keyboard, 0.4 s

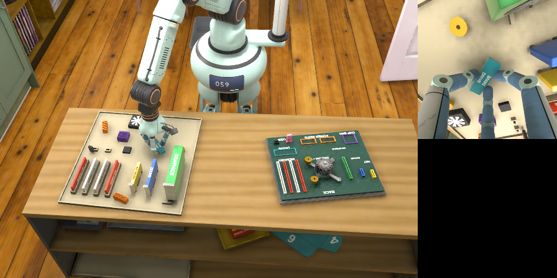R -235 1134 1010, 0 100 0, -85 0 -52, 26, tips 0 -24 147, 17 11 146, -16 11 146. Base. Camera 1176, -3 74 67, 100 4 0

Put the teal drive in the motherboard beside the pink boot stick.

> d29 r72 s3 q6 x15
